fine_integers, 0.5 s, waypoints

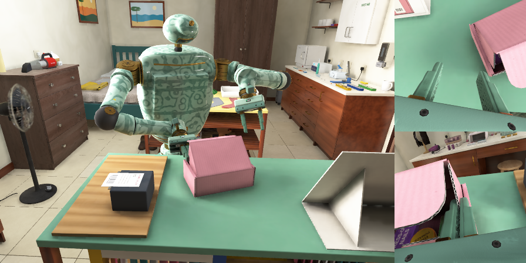R 540 -94 896, 99 -6 -15, -6 -100 -3, 2. L 545 168 980, 52 -4 -85, -55 -78 -30, 52. Base. Camera 1306 -354 1325, -87 33 -37, 35 94 1
54035,-9382,89626,23635,-1013,20340,227,54489,16802,97970,-27274,9740,-7906,5227,0,0,0

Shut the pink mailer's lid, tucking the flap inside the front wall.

54060,-9392,89610,23620,-1042,20341,437,55306,11714,101150,-24854,17441,-3485,7327,6,-17,2
